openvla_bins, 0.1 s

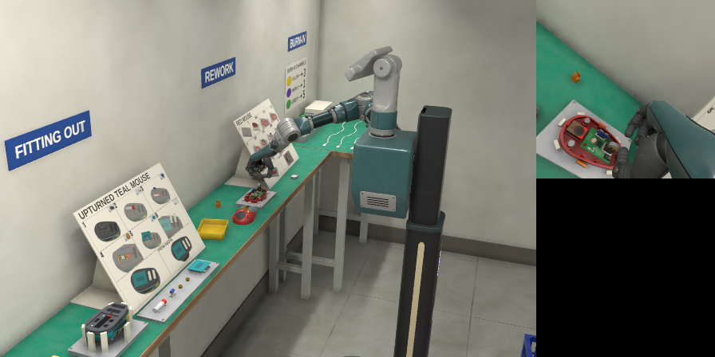R -32 -1 2299, -2 94 35, -94 -14 32, 7, tips 18 30 106, 18 62 108, 6 43 74, -10 41 66, -21 39 60. Base. Camera 1656, 1 -94 -35

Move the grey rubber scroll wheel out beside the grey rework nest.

128 129 129 128 128 128 20 128 131 128 128 128 128 128 128 128 128 128 128 128 128 128 128 128 128
